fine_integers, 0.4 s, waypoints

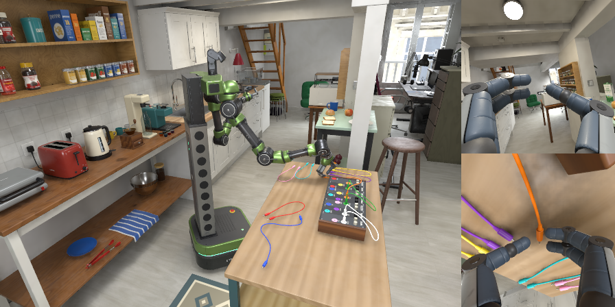R 610 -487 23, 2 13 -99, -98 -18 -4, 21, tips 0 -20 129, 12 18 131, -12 19 131. L 502 469 448, 69 52 51, 69 -69 -22, 21, tips 0 20 130, 12 -18 131, -12 -18 131. Base. Camera -405 -1831 877, 26 88 -39, 95 -30 -5
61039,-48680,2344,-23252,19383,1021,2134,0,-1990,12948,1151,1823,13066,-1151,1886,13102,50207,46932,44845,-12441,-2443,-19945,2094,0,1968,12955,1151,-1831,13074,-1151,-1842,13061,0,0,0

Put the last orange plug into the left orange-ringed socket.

60879,-48705,-608,-22030,20604,1047,2105,0,-1969,12938,1152,1809,13070,-1152,1875,13104,50171,46969,44845,-12438,-2451,-19950,2077,0,1962,12961,1151,-1821,13081,-1151,-1892,13084,0,-1,1
